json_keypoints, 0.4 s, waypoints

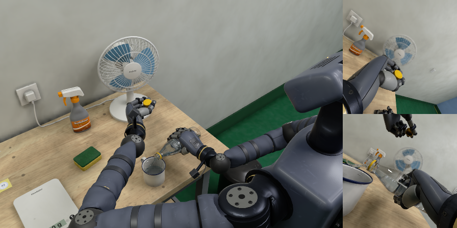R 559 21 932, 76 14 -64, 64 2 77, 15, tips 15 25 122, 21 61 124, 4 50 124, -12 56 121, -28 85 109. L 608 80 1144, 21 -97 -9, -98 -21 0, 2, tips 15 -36 123, 16 -61 124, 6 -45 62, -10 -43 56, -22 -42 51. Camera -119 570 1849, 59 -47 -66, -62 -78 0
{"right": {"points": [467.9, 3.7, 1008.9, 547.5, 20.5, 919.0, 570.0, 21.2, 945.9], "thumb": [15.3, 25.1, 122.4], "index": [21.2, 60.8, 123.7], "middle": [4.4, 49.5, 124.4], "ring": [-12.3, 56.0, 120.9], "little": [-27.8, 84.6, 109.4]}, "left": {"points": [583.2, 196.9, 1154.7, 597.4, 77.7, 1144.3, 619.0, 82.3, 1144.3], "thumb": [15.3, -36.0, 122.6], "index": [16.0, -60.8, 123.8], "middle": [6.5, -45.5, 61.9], "ring": [-10.3, -43.0, 56.1], "little": [-22.0, -41.8, 51.2]}}

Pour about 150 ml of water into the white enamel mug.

{"right": {"points": [468.2, 5.5, 1014.6, 552.2, 20.0, 929.5, 565.4, 20.9, 945.1], "thumb": [16.4, 42.5, 118.6], "index": [20.7, 52.4, 121.6], "middle": [4.7, 45.0, 122.5], "ring": [-12.1, 56.0, 121.2], "little": [-27.8, 84.3, 109.5]}, "left": {"points": [582.6, 196.2, 1154.8, 597.8, 77.2, 1144.5, 617.4, 81.4, 1144.5], "thumb": [16.6, -53.8, 115.7], "index": [18.6, -46.2, 118.4], "middle": [6.3, -44.1, 63.0], "ring": [-10.7, -42.6, 55.6], "little": [-21.4, -41.1, 51.3]}}
